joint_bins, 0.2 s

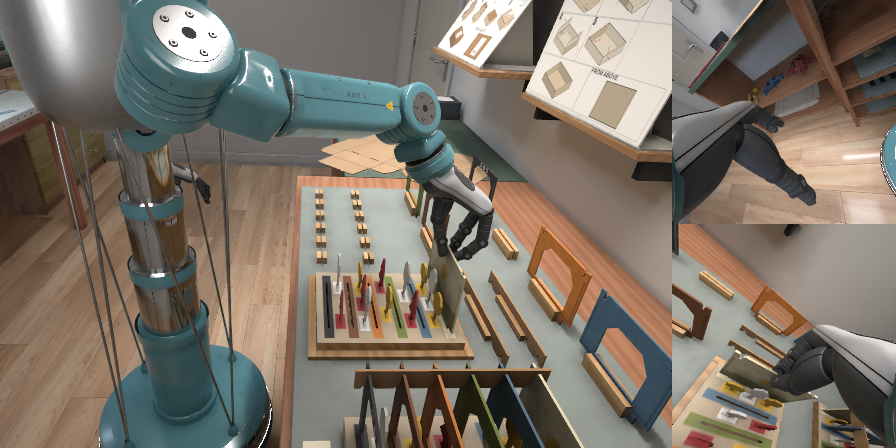R joints -24 47 10 101 21 -56 52, 322 -530 978, -3 2 -100, 77 -64 -4, 0, tips 15 36 125, 21 50 125, 4 53 124. L joints 15 36 -116 60 -49 -49 153, 144 310 718, -1 0 -100, -100 0 1, 96, tips 15 12 123, 21 -106 124, 4 -106 125. Torso joints 537. Base. Camera -135 -883 1317, 50 72 -49, 84 -54 5

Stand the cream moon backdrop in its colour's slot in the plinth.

129 128 127 124 130 131 126 0 128 128 128 128 128 128 128 128 128 128 128 128 128 128 128 128 255 128 128 128 128 128 128 128 128 128 128 128 128 128
